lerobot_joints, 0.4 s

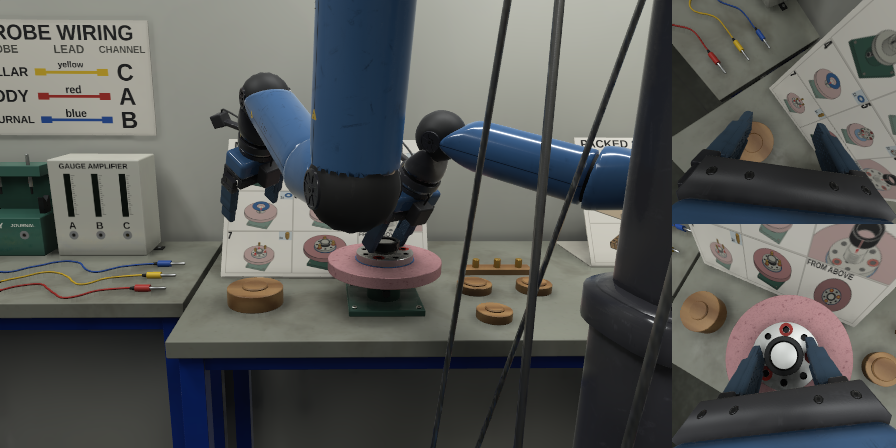R joints -44 0 101 -10 -72 -160, 442 83 117, 48 22 -85, 42 -91 0, 59. L joints 12 -1 113 1 -78 -158, 530 311 173, 54 11 -84, 51 -83 22, 84. Torso joints 828. Base. Camera -420 346 379, 95 -19 -25, -20 -98 1
{"right_j1.pos": -44.3, "right_j2.pos": 0.4, "right_j3.pos": 101.2, "right_j4.pos": -10.5, "right_j5.pos": -71.7, "right_j6.pos": -159.7, "right_grip.pos": 62, "left_j1.pos": 12.3, "left_j2.pos": -1.2, "left_j3.pos": 112.7, "left_j4.pos": 0.6, "left_j5.pos": -78.3, "left_j6.pos": -157.6, "left_grip.pos": 90, "t1.pos": 827.9, "forward.pos": 0.0, "left.pos": 0.0, "turn_left.pos": 0.0}

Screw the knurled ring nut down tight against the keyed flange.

{"right_j1.pos": -41.8, "right_j2.pos": 8.9, "right_j3.pos": 95.0, "right_j4.pos": -4.6, "right_j5.pos": -88.5, "right_j6.pos": -163.3, "right_grip.pos": 62, "left_j1.pos": 12.3, "left_j2.pos": -1.3, "left_j3.pos": 112.7, "left_j4.pos": 0.6, "left_j5.pos": -78.3, "left_j6.pos": -157.6, "left_grip.pos": 90, "t1.pos": 828.0, "forward.pos": 0.1, "left.pos": 0.1, "turn_left.pos": 0.0}
